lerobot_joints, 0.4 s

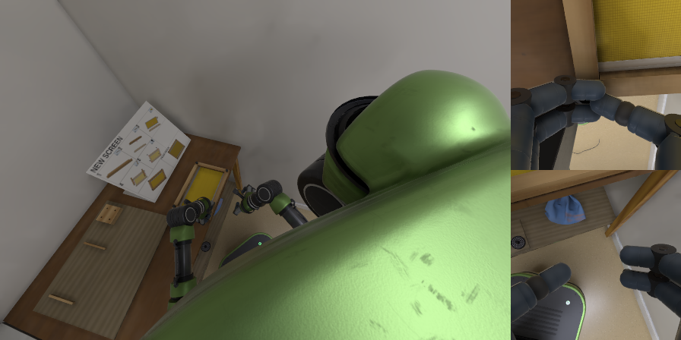R joints -3 -37 131 38 -78 55, 333 -141 876, 58 3 -82, 33 -92 20, 40, tips 0 -29 130, 12 28 130, -12 28 131. L joints -28 -13 113 23 -69 142, 371 26 831, -1 3 -100, 45 -89 -3, 0, tips 0 4 128, 12 -2 127, -12 -2 128. Torso joints 666. Base. Head -37 62. Camera 81 -40 1653, 38 -28 -88, -60 -80 0
{"right_j1.pos": -3.1, "right_j2.pos": -37.1, "right_j3.pos": 131.1, "right_j4.pos": 38.1, "right_j5.pos": -78.0, "right_j6.pos": 55.1, "right_grip.pos": 32, "right_thumb_x.pos": 0.0, "right_thumb_y.pos": -29.4, "right_thumb_z.pos": 129.6, "right_index_x.pos": 11.5, "right_index_y.pos": 27.6, "right_index_z.pos": 130.3, "right_middle_x.pos": -11.5, "right_middle_y.pos": 27.5, "right_middle_z.pos": 130.7, "left_j1.pos": -27.7, "left_j2.pos": -13.0, "left_j3.pos": 112.9, "left_j4.pos": 22.7, "left_j5.pos": -68.6, "left_j6.pos": 141.9, "left_grip.pos": 0, "left_thumb_x.pos": 0.0, "left_thumb_y.pos": 4.1, "left_thumb_z.pos": 127.6, "left_index_x.pos": 11.5, "left_index_y.pos": -1.6, "left_index_z.pos": 127.4, "left_middle_x.pos": -11.5, "left_middle_y.pos": -2.0, "left_middle_z.pos": 128.4, "t1.pos": 666.1, "forward.pos": 0.0, "left.pos": 0.0, "turn_left.pos": 0.0, "pan.pos": -36.9, "tilt.pos": 62.0}

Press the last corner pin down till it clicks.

{"right_j1.pos": -3.2, "right_j2.pos": -37.0, "right_j3.pos": 131.2, "right_j4.pos": 38.1, "right_j5.pos": -78.1, "right_j6.pos": 55.3, "right_grip.pos": 32, "right_thumb_x.pos": 0.0, "right_thumb_y.pos": -29.3, "right_thumb_z.pos": 129.7, "right_index_x.pos": 11.5, "right_index_y.pos": 27.2, "right_index_z.pos": 130.0, "right_middle_x.pos": -11.5, "right_middle_y.pos": 27.8, "right_middle_z.pos": 130.8, "left_j1.pos": -27.5, "left_j2.pos": -13.2, "left_j3.pos": 112.0, "left_j4.pos": 23.1, "left_j5.pos": -68.4, "left_j6.pos": 141.0, "left_grip.pos": 0, "left_thumb_x.pos": 0.0, "left_thumb_y.pos": 2.4, "left_thumb_z.pos": 127.7, "left_index_x.pos": 11.5, "left_index_y.pos": -2.0, "left_index_z.pos": 129.2, "left_middle_x.pos": -11.5, "left_middle_y.pos": -0.9, "left_middle_z.pos": 128.3, "t1.pos": 665.3, "forward.pos": 0.0, "left.pos": 0.0, "turn_left.pos": 0.0, "pan.pos": -36.9, "tilt.pos": 62.0}
